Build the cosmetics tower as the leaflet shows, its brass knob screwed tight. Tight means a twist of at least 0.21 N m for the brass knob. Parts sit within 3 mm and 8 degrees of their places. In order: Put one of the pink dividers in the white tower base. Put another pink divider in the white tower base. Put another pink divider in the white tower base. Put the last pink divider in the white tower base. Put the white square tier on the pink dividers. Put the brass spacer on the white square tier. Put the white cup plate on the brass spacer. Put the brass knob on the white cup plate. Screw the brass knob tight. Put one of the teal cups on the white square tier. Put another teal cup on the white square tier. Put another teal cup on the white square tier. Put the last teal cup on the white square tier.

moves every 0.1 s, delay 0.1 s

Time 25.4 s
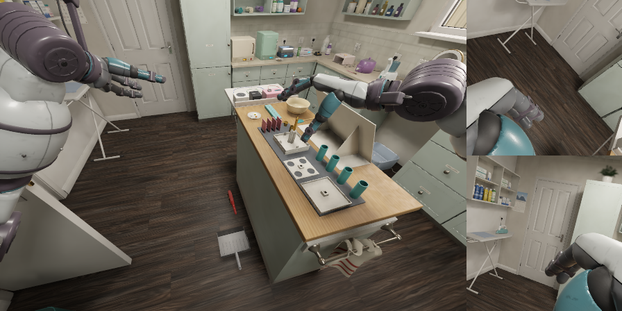C543 R545563359448582522466456583119t521486652i530630654m506630654e669560257 L435551381561549562579460454119t521514652i530370654m506370654e361596282 E500543

B536531429
B534530434
B531528439
B529525443
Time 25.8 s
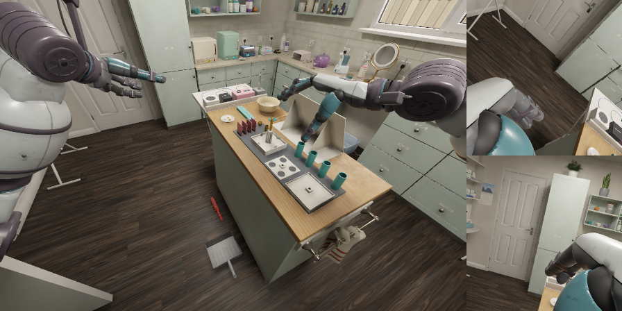C543 R545563359448582522466456583119t521486652i530630654m506630654e669560256 L435551381561549562579460454119t521514652i530370654m506370654e362596284 E500543

B526523448
B523521454
B520518460
B517515466
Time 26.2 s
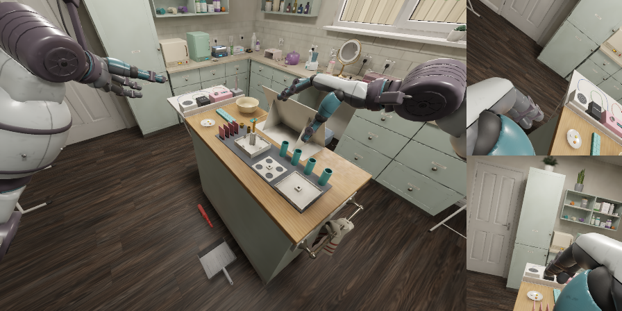C543 R545563359448582522466456583119t521486652i530630654m506630654e668560255 L435551381561549562579460454119t521514652i530370654m506370654e361596285 E500543

B514513472
B511510478
B507507485
B504504491
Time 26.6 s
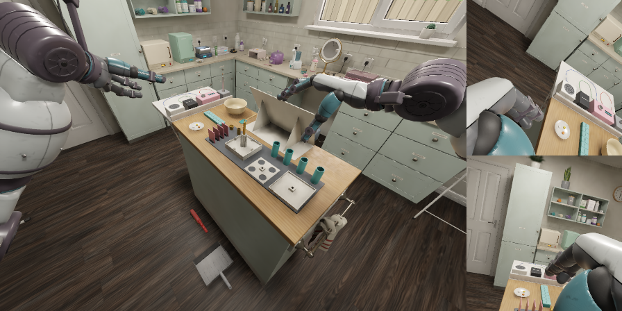C543 R545563359448582522466456583119t521486652i530630654m506630654e668560255 L435551381561549562579460454119t521514652i530370654m506370654e361596287 E500543

B502503496
B502506494
B504512489
B507520482
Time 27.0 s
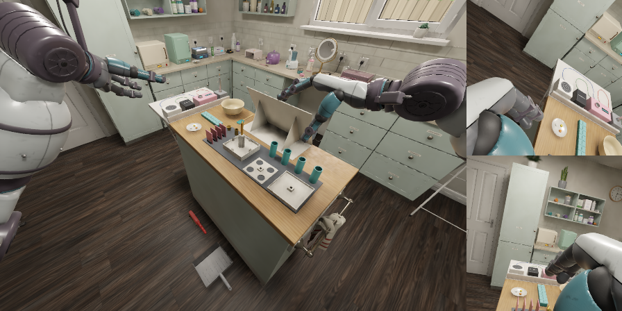C543 R545563359448582522466456583119t521486652i530630654m506630654e667560255 L435550381561549562579460454119t521514652i530370654m506370654e361596288 E500543

B510527476
B511532471
B512535468
B513536467
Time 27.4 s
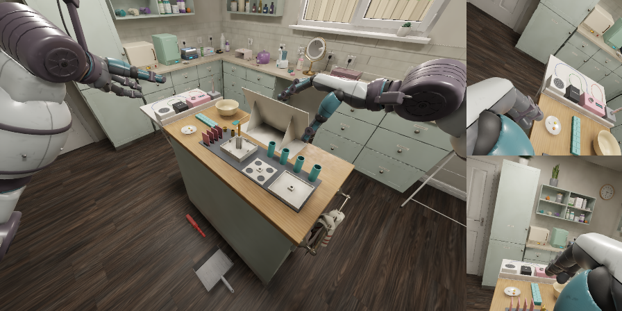C543 R545563359448582522466456583119t521486652i530630654m506630654e669560255 L435551381561549562579460454119t521514652i530370654m506370654e362596286 E500543

B513535468
B512533470
B510529474
B508524478
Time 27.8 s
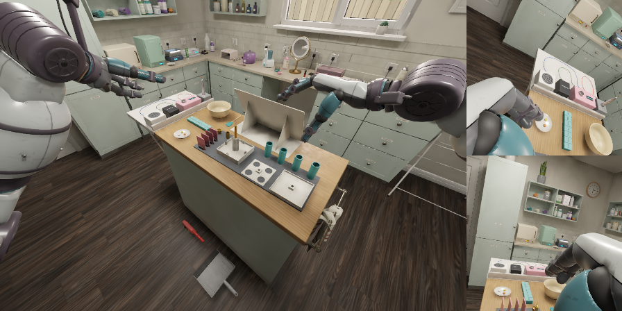C543 R545563359448582522466456583119t521486652i530630654m506630654e669560255 L435551381561549562579460454119t521514652i530370654m506370654e362596286 E500543

B506517484
B503509491
B501503497
B500501499
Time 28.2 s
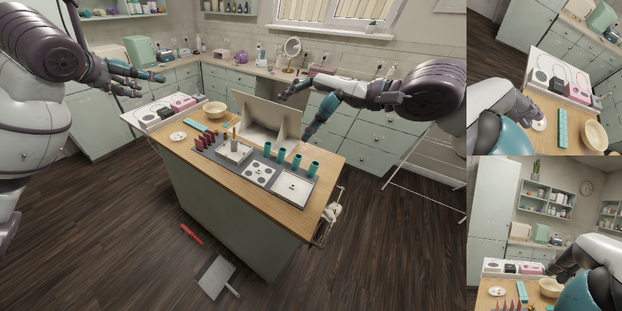C543 R545563359448582522466456583119t521486652i530630654m506630654e669560254 L435551381561549562579460454119t521514652i530370654m506370654e362596288 E500543

B501501499
B501502498
B501504497
B502505496
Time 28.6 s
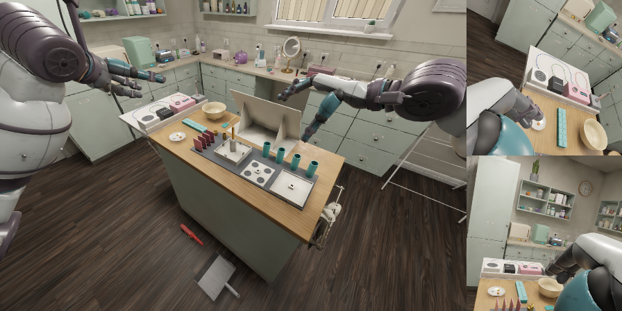C543 R545563359448582522466456583119t521486652i530630654m506630654e668560255 L435551381561549562579460454119t521514652i530370654m506370654e361596288 E500543

B502506495
B502507494
B502508493
B503508493
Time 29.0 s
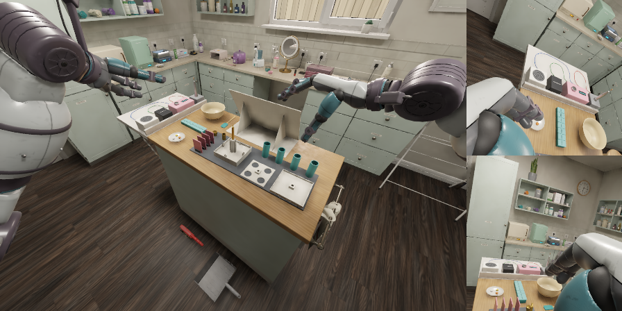C543 R545563359448582522466456583119t521486652i530630654m506630654e668560255 L435551381561549562579460454119t521514652i530370654m506370654e361596288 E500543

B503508492
B503509492
B503509491
B503510491
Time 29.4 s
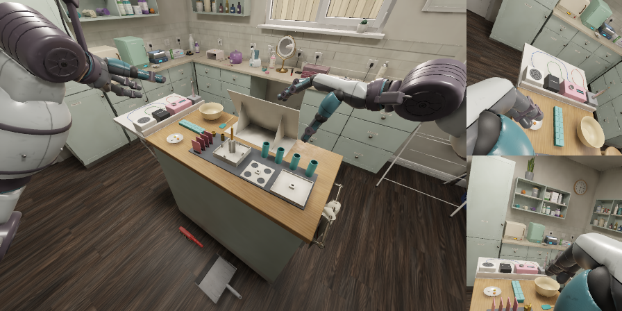C543 R545563359448582522466456583119t521486652i530630654m506630654e668560254 L435551381561549562579460454119t521514652i530370654m506370654e361596287 E500543

B504510490
B504511490
B504511490
B503511490
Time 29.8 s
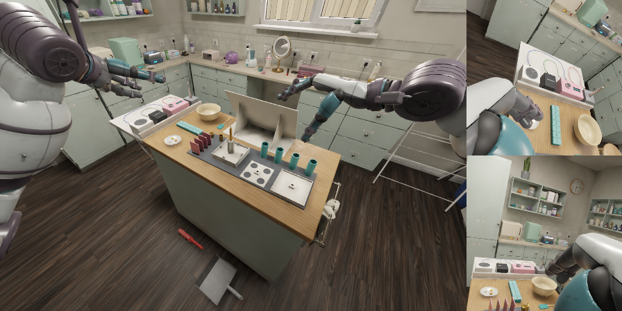C543 R545563359448582522466456583119t521486652i530630654m506630654e668560255 L435551381561549562579460454119t521514652i530370654m506370654e362596287 E500543

B504511490
B504511490
B504511490
B503511491
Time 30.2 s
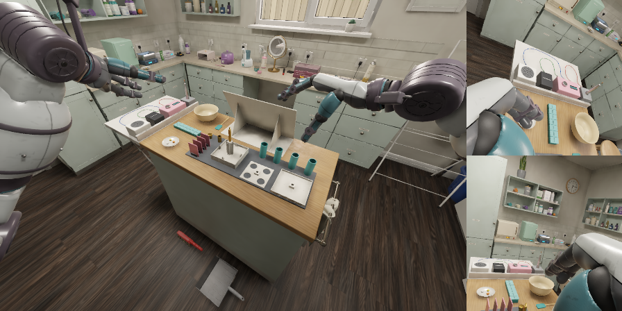C543 R545563359448582522466456583119t521486652i530630654m506630654e668560255 L435551381561549562579460454119t521514652i530370654m506370654e361596288 E500543

B503510491
B503510491
B503510491
B503509492
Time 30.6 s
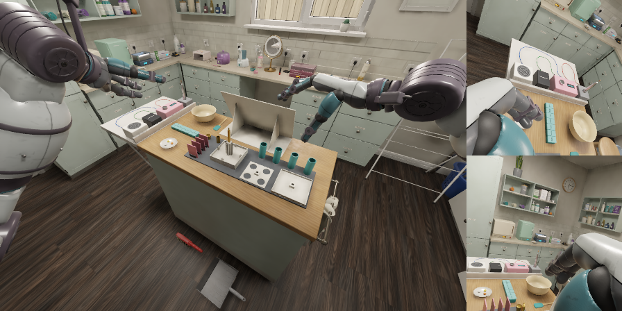C543 R545563359448582522466456583119t521486652i530630654m506630654e668560255 L435551381561549562579460454119t521514652i530370654m506370654e362596288 E500543

B503508492
B503508493
B503507493
B502506494
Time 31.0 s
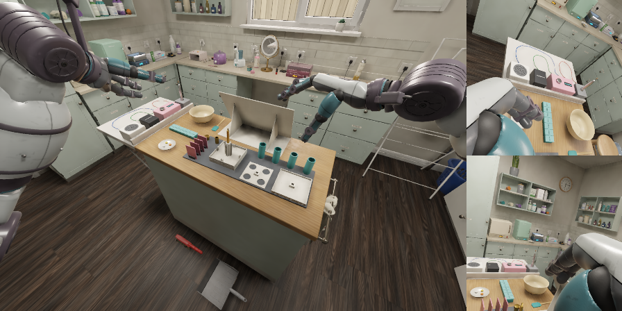C543 R545563359448582522466456583119t521486652i530630654m506630654e668560254 L435551381561549562579460454119t521514652i530370654m506370654e361596288 E500543

B502505495
B501505496
B501504497
B501503498
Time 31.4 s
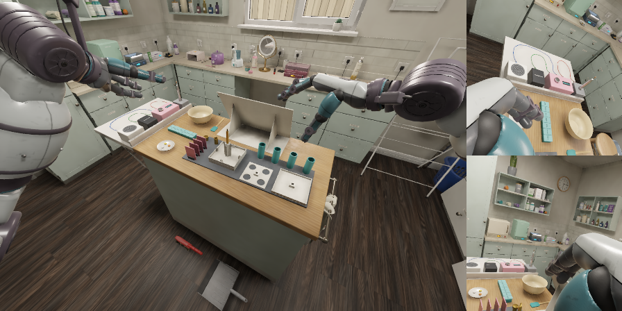C543 R545563359448582522466456583119t521486652i530630654m506630654e668560254 L435551381561549562579460454119t521514652i530370654m506370654e361596288 E500543

hold
B500501499
hold
hold
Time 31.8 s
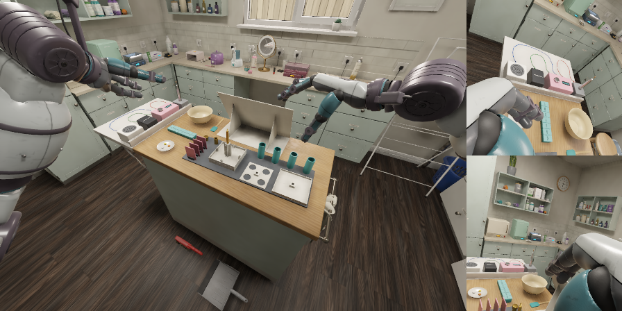C543 R545563359448582522466456583119t521486652i530630654m506630654e668560254 L435551381561549562579460454119t521514652i530370654m506370654e361596288 E500543

hold
hold
hold
hold
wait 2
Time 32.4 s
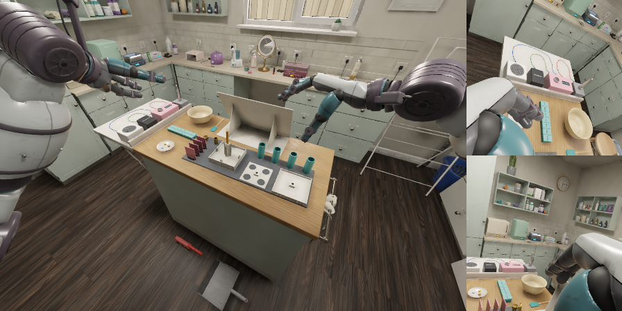C543 R545563359448582522466456583119t521486652i530630654m506630654e668560254 L435551381561549562579460454119t521514652i530370654m506370654e361596288 E500543

hold
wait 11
R498506500500502500500t500501500i500499500m500499500 L501502503500502502500t500499500i500501500m500501500
R495514500500505500500t500504501i500496501m500495500 L502505507500505504500t500496501i500504501m500505500
R491529500500509500500t500507501i500493501m500492500 L504513514501510507500t500492501i500507501m500508500
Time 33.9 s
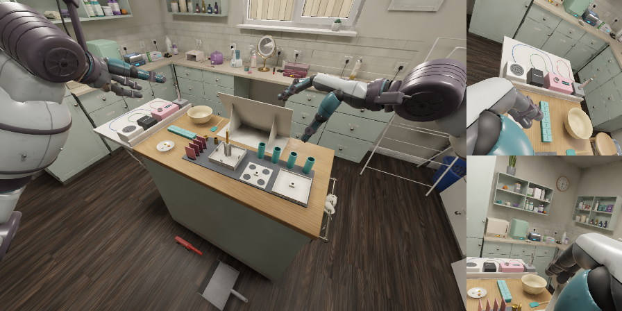C543 R545563359448582523467456583119t521487652i530629654m506630654e668560254 L436551381561549562579461453119t521513652i530371654m506370654e361596288 E500543

R489543500500512500500t500510501i500491501m500490500 L505521519501514510500t500490501i500509501m500510500
R486553500500513500500t500511500i500490500m500489500 L506528522501516512500t500489500i500510500m500511500
R485556500500514499500t500511500i500490500m500489500 L506528523501516512500t500490500i500510500m500511500
R485556500500515499500t500510500i500490500m500489500 L507529523501516512500t500490500i500510500m500511500
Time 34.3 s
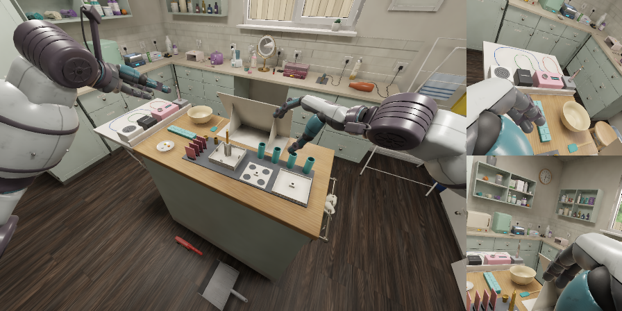C543 R541579360452582530479456587100t522498653i530618655m506619654e666568256 L438559387564557551574471439100t522502653i530382655m506382654e360597286 E500543

R485556500500515500500t500510500i500490500m500489500e481550511 L507528523502516512500t500490500i500510500m500510500
R485554499500515500500t500511500i500489500m500489500e478551510 L508528523502516513500t500489500i500510500m500511500
R486550499500514499500t500511500i500490500m500489500 L508528523502516513500t500489500i500510500m500511500
R489538500500511499500t500510500i500490500m500489500 L508528523501517513500t500490500i500511500m500511500
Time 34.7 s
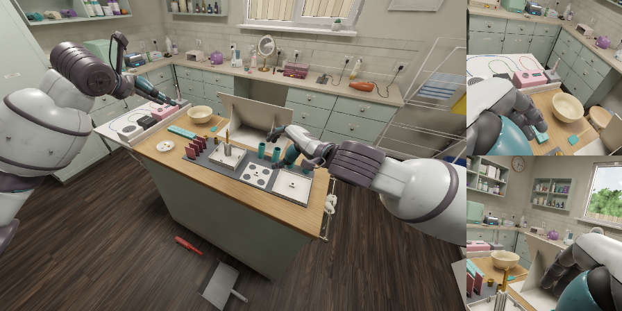C543 R535601360458582539497456590073t522511653i530605655m506604654e659586260 L441571396563568537562484423073t522489653i530395655m506395654e360597286 E500543

R493527500500507499500t500508500i500495500m500495500 L508529523501517512500t500491500i500511500m500511500
R497514500t500502500i500495500m500496500 L508529523502516512500t500491500i500511500m500511500
Rt500502500 L509530522502516512500t500491500i500511500m500511500
Ri500497500 L509529522502516513500t500491500i500511500m500511500
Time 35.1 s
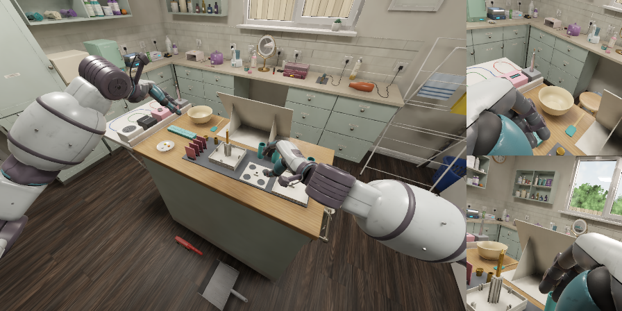C543 R532612360463582543507456590054t522521653i530596655m506595654e653599261 L444583404558578524544494411047t522477653i530409655m506410655e362597289 E500543

Rt500509499i500493499m500496499 L509528523501516513500t500490500i500511500m500510500
Rt500501500i500500499m500499500 L509529523501516513500t500490500i500507500m500505500e510496515
Ri500502500m500501500 L509529523501517512500t500489500i500507500m500505500
L509529522502517512500t500498499i500504499m500502499
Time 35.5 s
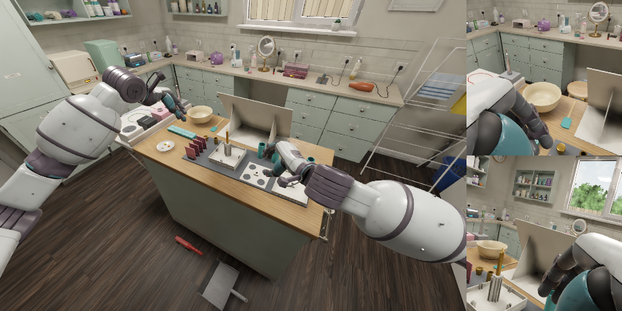C543 R532613360463583543507456590044t522526653i530590654m506591654e653599261 L447594413547587513523502403023t522465653i530422655m506422655e367596295 E500543

Rt500499500 L509528522502516513500t501491497i500510497m500506498
L510528522502516513500t500499500i500501500m500502500
L510528522501516513500t500498500i500501500m500500501
L509530522501516513500t500490497i500506498m500502499
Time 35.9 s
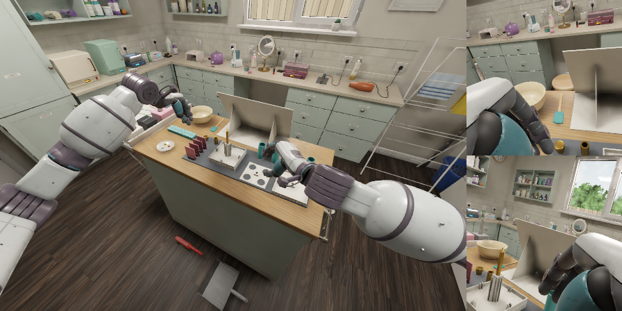C543 R532612360463583543507456590050t522523653i530593655m506594654e653599261 L450606421533594505499505400008t522457652i530430653m506427653e373595302 E500543

L510529522501516513500t499501500i500498500m500500501
L510529521502516512500t499500500i500499500m500501500
L509528521502516512500t500495499i500502499m500503499
L509528520501516512500t500504501i500497501m500499500
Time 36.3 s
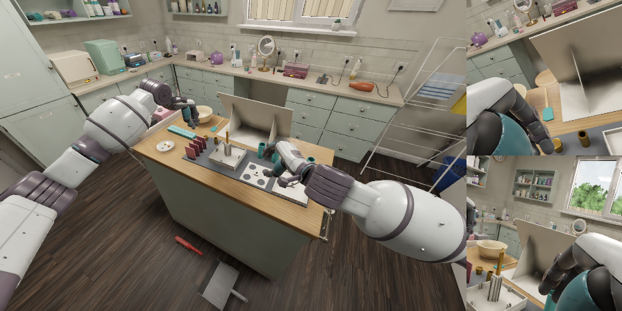C543 R532612360463583543507456590050t522523653i530593655m506594654e653599261 L453618430516599500475504403007t521456652i530429654m506427654e381594310 E500543

L509525518501514512500t500499500i500501500m500501500
L506524513501510508500t500505502i500495502m500498501
L503520507501505505500
L500512502501502502500
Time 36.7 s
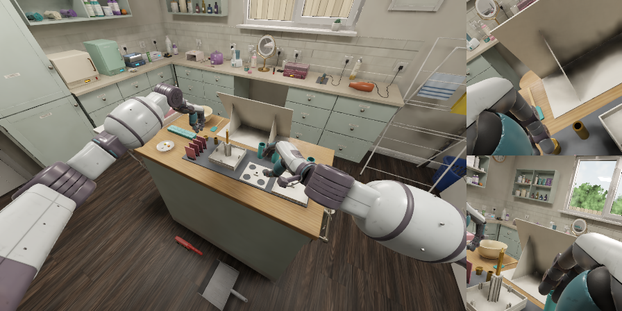C543 R532613360463583543507456590050t522523653i530593655m506594654e653599261 L456629437502600499456500410007t521455652i530429654m506428654e390592316 E500543

L500504500
hold
hold
hold
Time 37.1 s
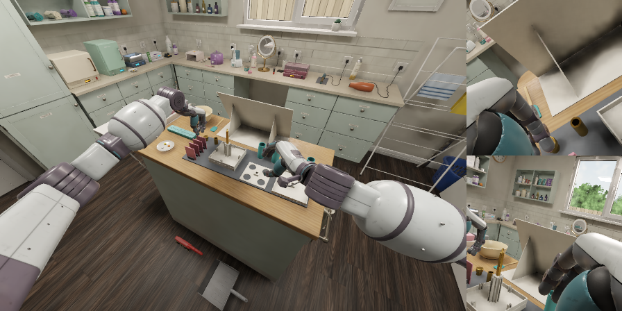C543 R532612360463583543507456590050t522523653i530593655m506594654e653599261 L456632438500600500455500411011t521458653i530426655m506427654e391593317 E500543

hold
L502505501499501500500
L504511502499503500500
L505517502499503500500e505502502
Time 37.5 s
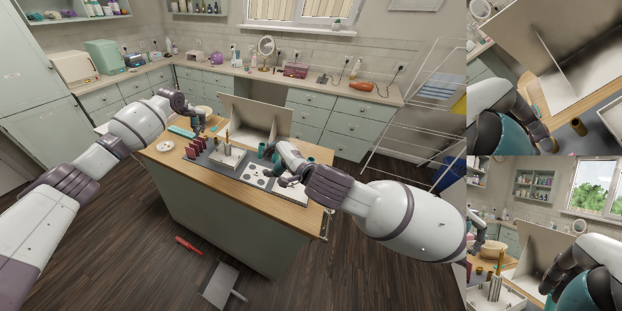C543 R532612360463583543507456590050t522523653i530593655m506594654e653599261 L456633438500600499454499411011t521458653i530426655m506427654e391593317 E500543

L503518501
L502516500
L501513499
L500508500
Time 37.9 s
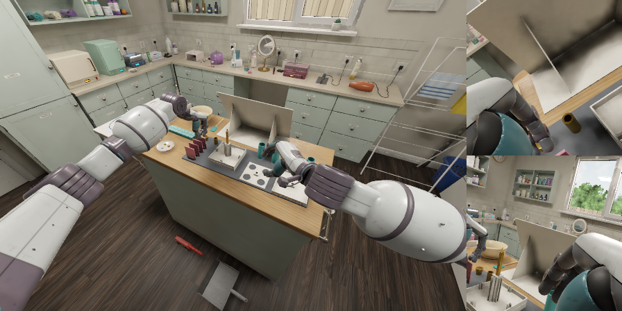C543 R532612360463583543507456590050t522523653i530593655m506594654e653599261 L458640438500600498452498412011t521458653i530426655m506427654e393595317 E500543

R500500500500501500500 L500503500
hold
hold
hold
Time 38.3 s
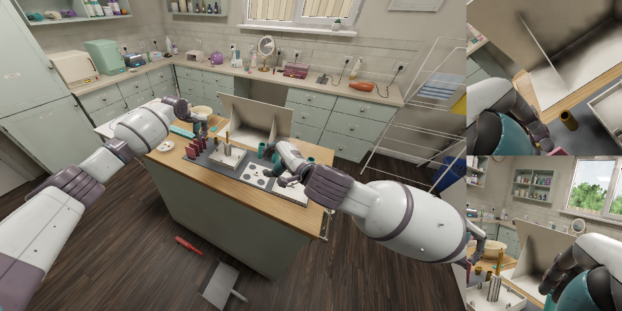C543 R532613360464583543508456590050t522523653i530593655m506594654e652600261 L458642438500600498452499412011t521458653i530426655m506427654e393596317 E500543

Lt500497500i500504500m500503500
Lt500495500i500506500m500505500
Li500506500m500505500
Lt500496500i500506499m500505500
Lt500500499i500502499m500501500
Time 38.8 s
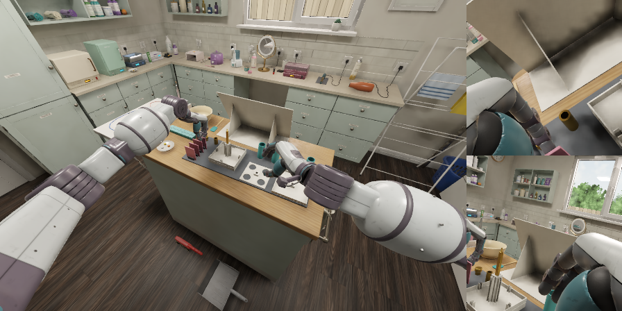C543 R532613360464583543508456590050t522523653i530593655m506594654e652600261 L458642438500600499452499412003t522454653i530431655m506431655e393596317 E500543

Lt500495498i500504498m500500499
Lt501491497i500506498m500501499
Lt501488496i500507497m500503498
L500495500t501489497
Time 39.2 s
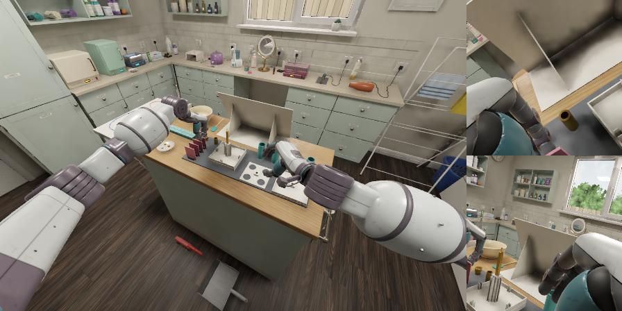C543 R532613360464583543508456590050t522523653i530593655m506594654e652600261 L458642438500600499452499412001t521453653i530433654m506432654e393596316 E500543

L500487500
L500477500i499507498
L500471500
L507466496
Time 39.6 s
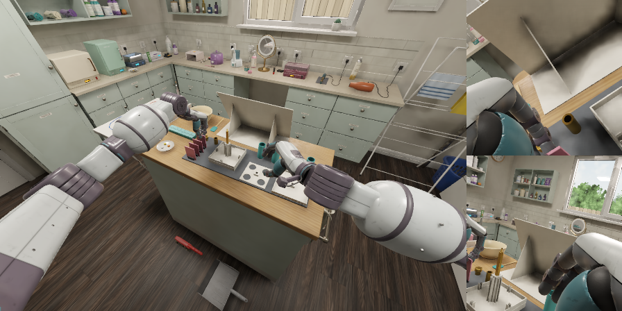C543 R532612360464583543508456590050t522523653i530593655m506594654e652600261 L458637438500600499452499412000t522452653i530433654m506432654e393594317 E500543

R500500500 L519462489
L533463481500499500500
L542467476e502493505
L545473474500499500500e505495506
